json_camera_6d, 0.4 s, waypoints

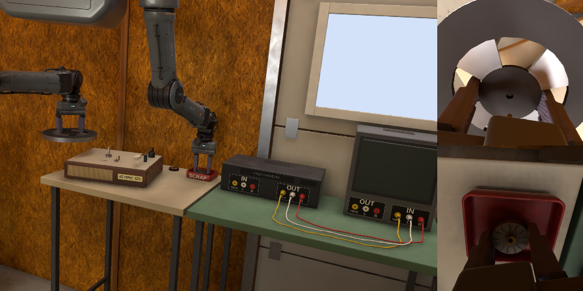R -68 100 1588, -9 97 20, 99 11 -9, 43. L -577 -50 1513, -10 97 21, 78 -5 62, 72. Base. Camera 469, 9 -97 -21
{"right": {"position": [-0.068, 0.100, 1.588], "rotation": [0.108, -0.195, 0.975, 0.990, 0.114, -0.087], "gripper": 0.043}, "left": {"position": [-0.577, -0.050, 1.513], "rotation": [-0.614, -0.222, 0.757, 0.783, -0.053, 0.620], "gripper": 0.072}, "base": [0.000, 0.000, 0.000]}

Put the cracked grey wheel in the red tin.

{"right": {"position": [-0.070, 0.115, 1.591], "rotation": [0.096, -0.200, 0.975, 0.991, 0.111, -0.075], "gripper": 0.058}, "left": {"position": [-0.577, -0.051, 1.513], "rotation": [-0.614, -0.223, 0.757, 0.783, -0.054, 0.619], "gripper": 0.058}, "base": [0.000, 0.000, 0.000]}
